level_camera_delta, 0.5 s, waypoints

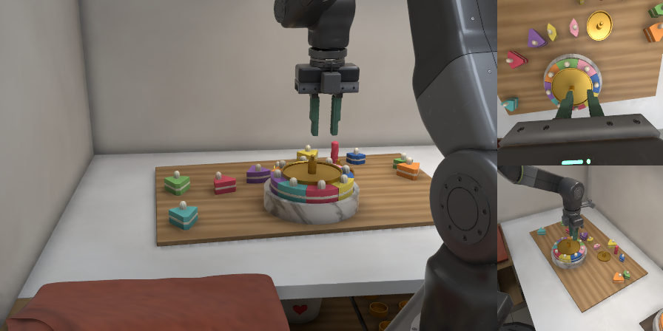R 143 303 1041, 0 100 0, 100 0 9, 26. Base. Camera 462, 0 34 94, 100 0 0

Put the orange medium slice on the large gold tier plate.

R650546602500495500500 B500500500
